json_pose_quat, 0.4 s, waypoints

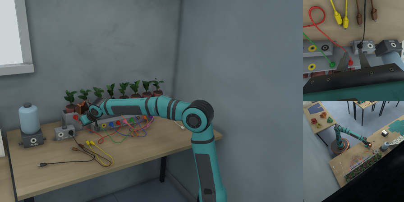R 852 286 120, 63 10 -77, -16 99 -1, 29. Camera -440 917 910, 68 -61 -40, -65 -76 5
{"arm": {"position": [0.852, 0.286, 0.120], "rotation": [0.340, -0.078, 0.937, 0.024], "gripper": 0.029}}

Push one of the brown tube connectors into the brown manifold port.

{"arm": {"position": [0.823, 0.320, 0.067], "rotation": [0.339, -0.101, 0.935, 0.037]}}
